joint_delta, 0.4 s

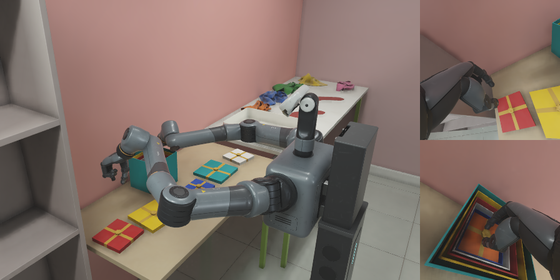R joints 82 28 -74 61 54 -66 64, 777 -48 868, 2 1 -100, 99 -13 2, 10, tips 16 26 124, 25 61 126, 6 44 69, -13 41 61. L joints 75 83 -62 108 70 -74 60, 641 302 992, 0 0 -100, -97 -23 0, 17, tips 16 -23 123, 26 -69 125, 6 -44 74, -13 -40 66. Torso joints 516. Base. Camera -288 1114 1698, 49 -77 -42, -84 -54 1

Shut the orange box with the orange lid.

R499501500501500500500497t500501500i500499500m500500501r500500501 L500500500500500500500501t500500500i500500500m500500500r500500500 B500500500
